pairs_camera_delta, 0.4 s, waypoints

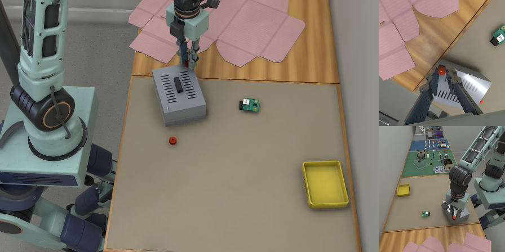R -3 -183 1440, 1 56 83, 77 52 -37, 19. Base. Camera 1176, -1 -57 -82

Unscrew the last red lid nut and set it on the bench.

position x=+0 y=+0 z=+0 rotation rx=-0.6 ry=-29.6 rz=-43.1 grip=-19 | base forward=+0 left=+0 turn_left=+0.0
